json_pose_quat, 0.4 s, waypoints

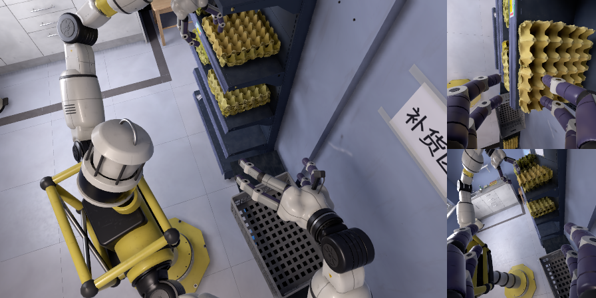R 530 -260 1439, 16 85 -50, 86 -36 -35, 202, tips 29 -117 235, 29 116 235, -29 116 235, -29 -116 235. L 732 496 1368, 34 -8 -94, 91 -22 35, 97, tips 29 62 235, 29 -61 235, -29 -61 235, -29 61 235. Camera 194 -490 2290, 25 40 -88, 83 -55 -1
{"right": {"position": [0.530, -0.260, 1.439], "rotation": [0.394, -0.764, -0.405, -0.310], "gripper": 0.202, "thumb": [0.029, -0.117, 0.235], "index": [0.029, 0.116, 0.235], "middle": [-0.029, 0.116, 0.235], "ring": [-0.029, -0.116, 0.235]}, "left": {"position": [0.732, 0.496, 1.368], "rotation": [0.140, 0.773, 0.610, 0.110], "gripper": 0.097, "thumb": [0.029, 0.062, 0.235], "index": [0.029, -0.061, 0.235], "middle": [-0.029, -0.061, 0.235], "ring": [-0.029, 0.061, 0.235]}}

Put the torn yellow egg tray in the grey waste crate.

{"right": {"position": [0.530, -0.260, 1.438]}, "left": {"position": [0.785, 0.486, 1.321], "rotation": [0.143, 0.775, 0.605, 0.114], "gripper": 0.098, "index": [0.029, -0.062, 0.235], "middle": [-0.029, -0.062, 0.235], "ring": [-0.029, 0.062, 0.235]}}
